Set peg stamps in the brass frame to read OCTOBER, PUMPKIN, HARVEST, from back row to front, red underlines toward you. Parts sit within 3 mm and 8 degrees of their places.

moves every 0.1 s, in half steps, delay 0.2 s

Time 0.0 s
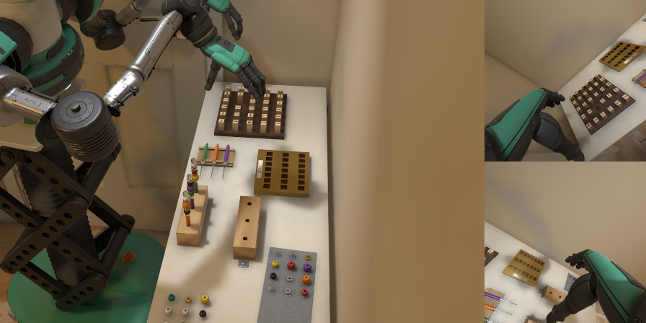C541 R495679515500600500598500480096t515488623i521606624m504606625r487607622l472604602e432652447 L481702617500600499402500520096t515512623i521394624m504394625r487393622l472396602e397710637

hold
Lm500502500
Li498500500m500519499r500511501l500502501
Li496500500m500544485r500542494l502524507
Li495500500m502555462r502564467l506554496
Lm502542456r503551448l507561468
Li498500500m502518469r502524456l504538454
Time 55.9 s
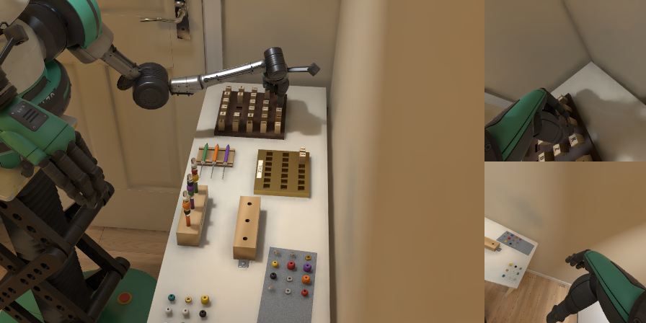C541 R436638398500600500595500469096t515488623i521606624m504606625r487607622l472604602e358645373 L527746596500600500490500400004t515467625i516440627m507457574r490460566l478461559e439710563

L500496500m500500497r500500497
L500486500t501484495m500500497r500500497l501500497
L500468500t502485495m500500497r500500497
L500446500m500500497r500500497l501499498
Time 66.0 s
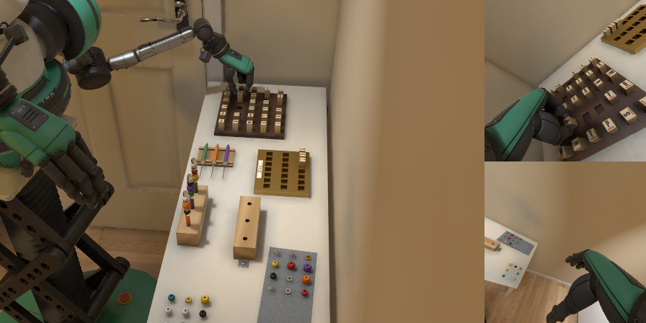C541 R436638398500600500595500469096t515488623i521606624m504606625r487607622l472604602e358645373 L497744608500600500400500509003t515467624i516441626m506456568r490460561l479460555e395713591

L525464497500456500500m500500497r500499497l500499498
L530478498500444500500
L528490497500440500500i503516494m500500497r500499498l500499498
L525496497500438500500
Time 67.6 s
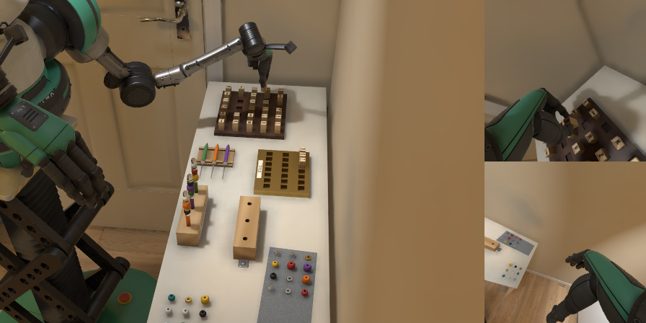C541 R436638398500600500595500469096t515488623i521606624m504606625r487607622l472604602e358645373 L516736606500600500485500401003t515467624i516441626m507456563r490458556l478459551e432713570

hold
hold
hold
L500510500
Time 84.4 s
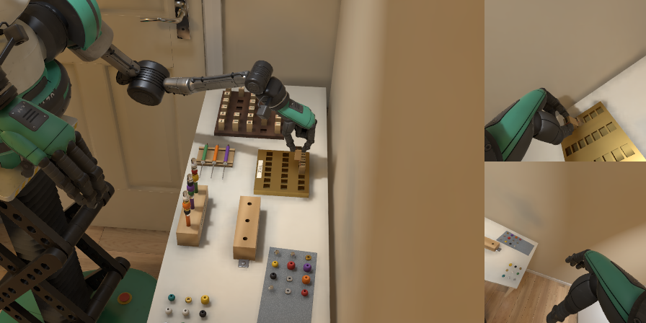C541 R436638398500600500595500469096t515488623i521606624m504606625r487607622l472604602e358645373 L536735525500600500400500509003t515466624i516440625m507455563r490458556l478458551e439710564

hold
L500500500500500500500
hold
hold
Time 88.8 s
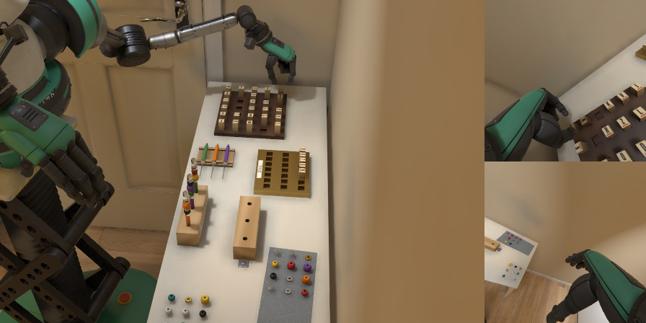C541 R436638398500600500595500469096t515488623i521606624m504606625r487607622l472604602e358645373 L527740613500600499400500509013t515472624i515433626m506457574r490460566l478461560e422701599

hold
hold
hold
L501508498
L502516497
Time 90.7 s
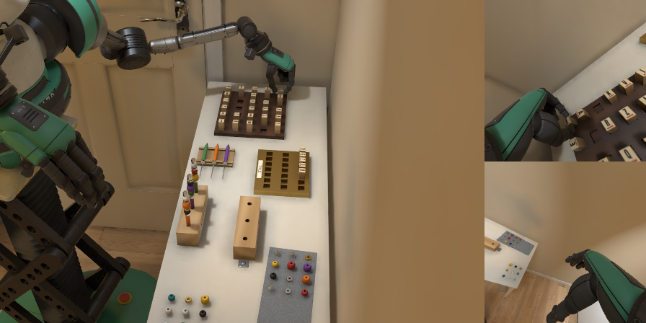C541 R436638398500600500595500469096t515488623i521606624m504606625r487607622l472604602e358645373 L528748613500600500400500509007t515469625i515438626m506457574r490460566l478461560e423702597

Lt501495498i501505498
Lt501490496i501510496m500500498r500500498l501499498
Lt502485494i503515493m500500497r500500497
L500494500m500500497l501499497
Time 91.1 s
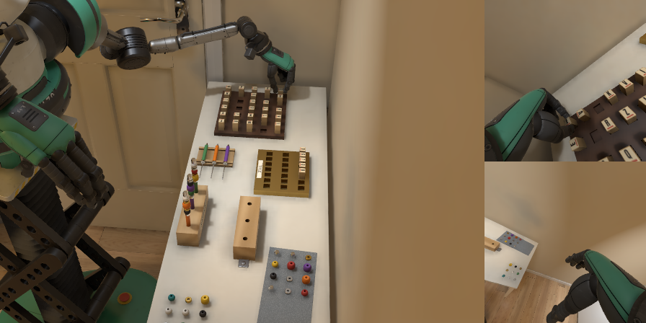C541 R436638398500600500595500469096t515488623i521606624m504606625r487607622l472604602e358645373 L528748613500600500400500509004t515468625i516441626m506457574r490460566l478461560e423702597

L500484500t501484495m500500497r500500497
L500464500m500500497r500500497l501500498
L498442499i501514495m500500497l500500498
L501430484t503485495m500500497r500500497l500500498
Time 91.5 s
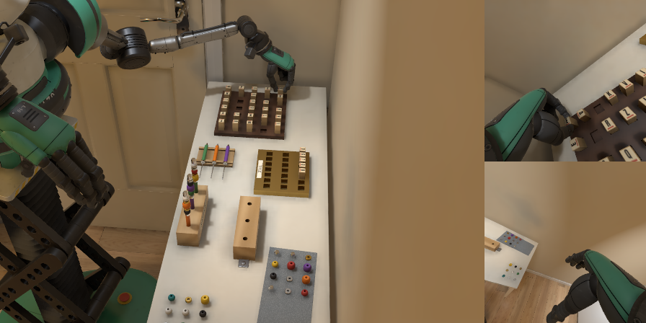C541 R436638398500600500595500469096t515488623i521606624m504606625r487607622l472604602e358645373 L528746613500600500400500509003t515467624i517441625m507456570r490460563l479460557e422702598

L504432460
L506448426m500500497r500499497l500499498
L510464395
L511480374
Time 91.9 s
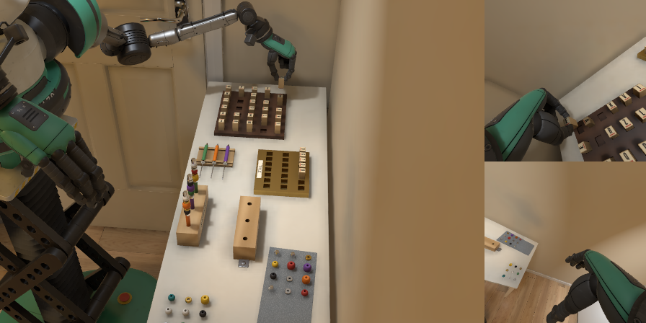C541 R436638398500600500595500469096t515488623i521606624m504606625r487607622l472604602e358645373 L528733608501600500400501509003t515467624i516441625m507456567r490460560l479460554e423700599

L512490368m500499497r500499498l500499498
L512498368
L514500369499500502500
L514500369r500499499
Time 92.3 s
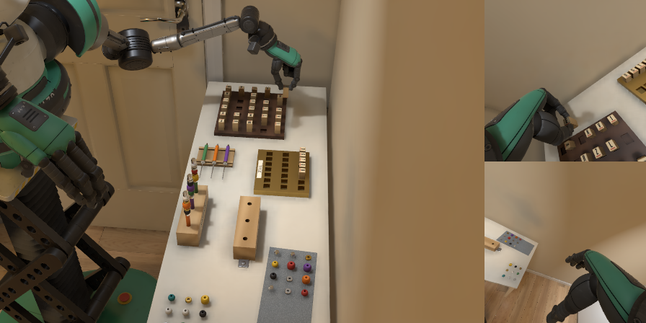C541 R436638398500600500595500469096t515488623i521606624m504606625r487607622l472604602e358645373 L530729583500600500400500509003t515467624i516441625m507456564r490459557l478459552e426704593

L512500368e535518441
L512502368e534518434
L512502368
L513504371
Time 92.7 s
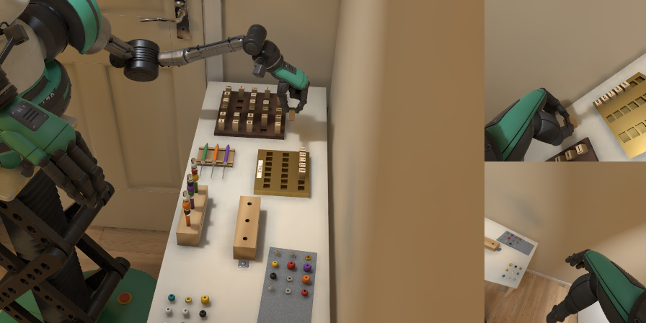C541 R436638398500600500595500469096t515488623i521606624m504606625r487607622l472604602e358645373 L533729556500600500400500509004t515467624i516441625m507455563r490458556l478458551e433707582

L512510373
L510520383
L509530404
L506534435
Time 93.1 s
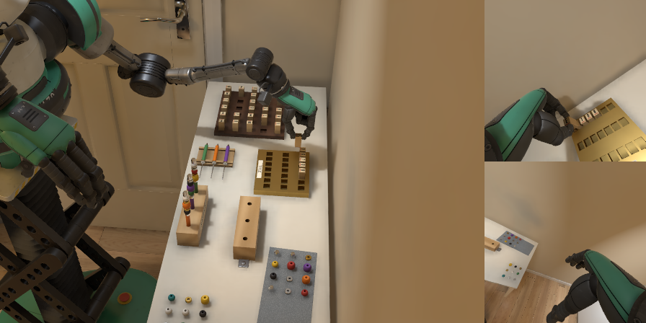C541 R436638398500600500595500469096t515488623i521606624m504606625r487607622l472604602e358645373 L536730529500600501400500509004t515467624i516441625m507455563r490458556l478458551e440709567

L502532466
L500522488
hold
L500502500
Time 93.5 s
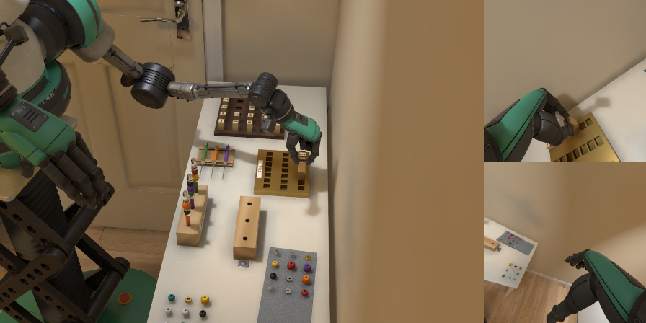C541 R436638398500600500595500469096t515488623i521606624m504606625r487607622l472604602e358645373 L537737517500600501400500509004t515467624i516441625m507455563r490458556l478458551e441709562

hold
hold
L502508501
L502518501
L500526500
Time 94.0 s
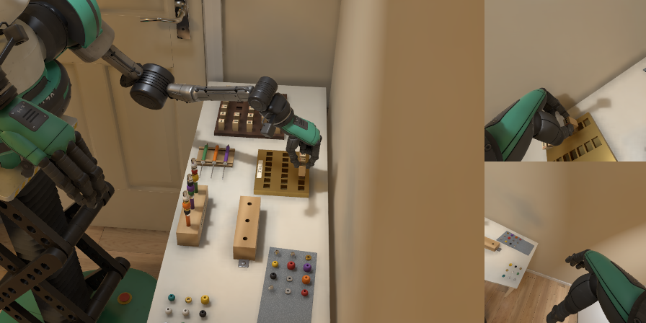C541 R436638398500600500595500469096t515488623i521606624m504606625r487607622l472604602e358645373 L537737517500600500400500509004t515467624i516441625m507455563r490458556l478458551e441710562

L500528500
L500526500
L500520500
L498516499
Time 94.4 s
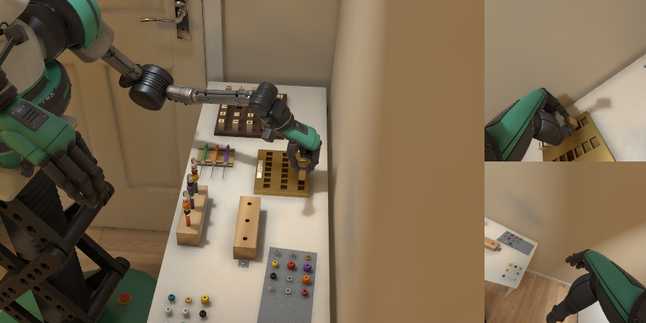C541 R436638398500600500595500469096t515488623i521606624m504606625r487607622l472604602e358645373 L537743517500600500400500509004t515467624i516441625m507455563r490458556l478458551e439710561

L498512499
L500508500
Lt504485496
hold
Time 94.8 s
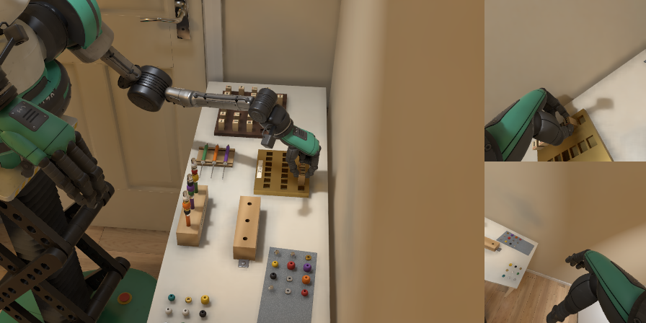C541 R436638398500600500595500469096t515488623i521606624m504606625r487607622l472604602e358645373 L537746517500600500400500509004t515467624i516441625m507455563r490458556l478458551e439711561

hold
L500502500t501492498i501507498
L500506500t499500500i500501500
L500508500t499501500i500499500
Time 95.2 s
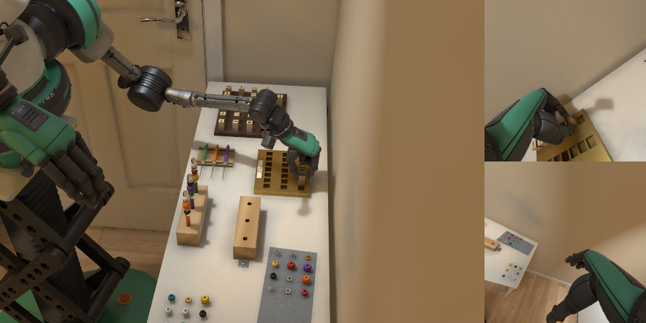C541 R436638398500600500595500469096t515488623i521606624m504606625r487607622l472604602e358645373 L537746517500600500400500509004t516467625i516441625m507455563r490458556l478458551e439711561

L500506500t500502500i500499500
Lt500502499i500498499
Lt500502499i499497499
Lt500503500i499496500
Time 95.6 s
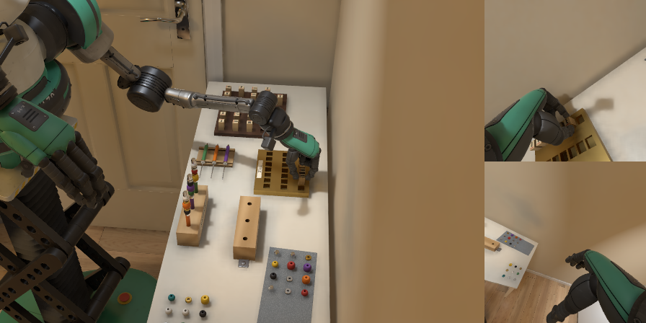C541 R436638398500600500595500469096t515488623i521606624m504606625r487607622l472604602e358645373 L537748517500600500400500509007t515469625i516439626m507455563r490458556l478458551e439711561

L500496500m500500502r500502502l500501501
L500482500i500498500m500501507r500502506l501502505
L498466503i500499500m500500506l500501504
L488454516m500500503l501502504
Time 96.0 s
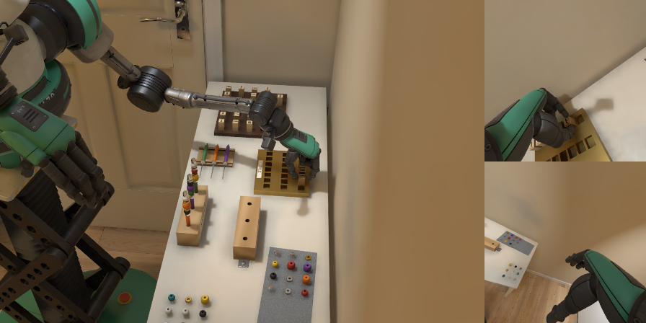C541 R436638398500600500595500469096t515488623i521606624m504606625r487607622l472604602e358645373 L537747517500600500400500509012t515472624i515435625m507455564r490459557l478459552e439711561

L475450532m500502504r500500502l501502503
L458460556m499501505r500500502l501501503
L442474577m499500505r500500502
L433488588m500500502r500500502
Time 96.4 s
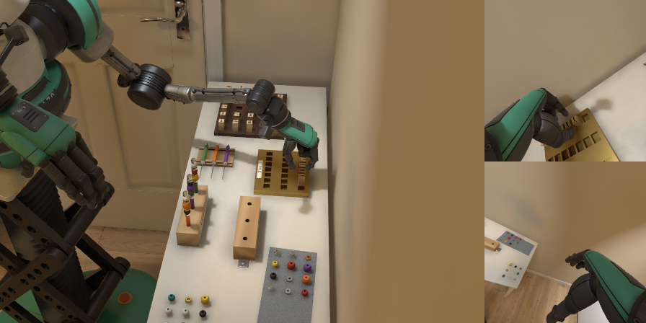C541 R436638398500600500595500469096t515488623i521606624m504606625r487607622l472604602e358645373 L534738521501600500400500509012t515472625i515434625m507457570r490460563l479462557e436711567

L432494589m500499501r500500502l500500501
L432498589r500500502l500500501
L433498588m500499501
L433500588
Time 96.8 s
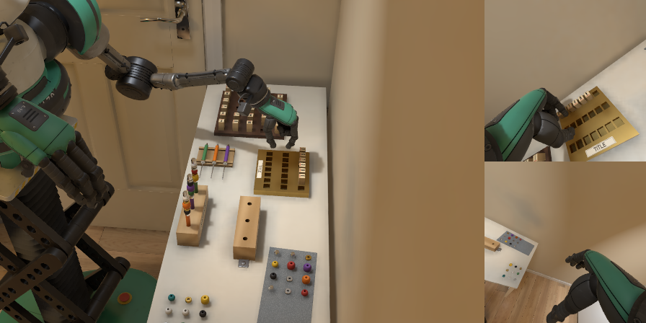C541 R436638398500600500595500469096t515488623i521606624m504606625r487607622l472604602e358645373 L520736539501600500400501509012t515473625i515434625m506457573r490460565l479461559e422713582

L432500589
L432504589
L433506588
L439514578
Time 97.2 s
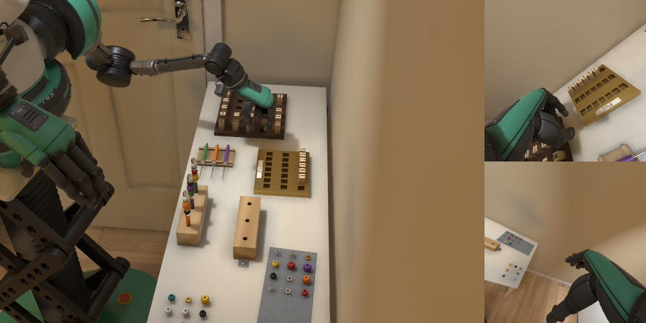C541 R436638398500600500595500469096t515488623i521606624m504606625r487607622l472604602e358645373 L507736557500600500400500509012t515473625i515434625m506456574r490460566l479461559e405711593

L450522565502502501500
L468526544
L483526523
L496516507
